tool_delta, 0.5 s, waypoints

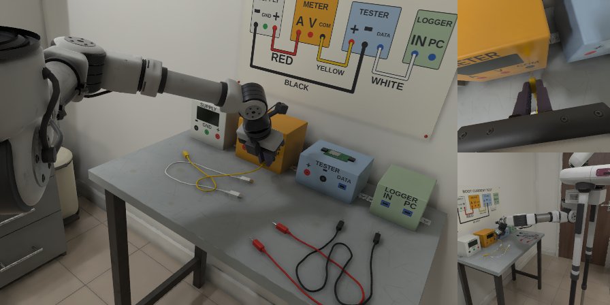R 140 447 843, 30 87 40, 80 0 -60, 11. Base. Camera 500, 4 46 89, 100 -9 0

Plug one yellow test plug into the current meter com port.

R511500505500500500489 B500500500
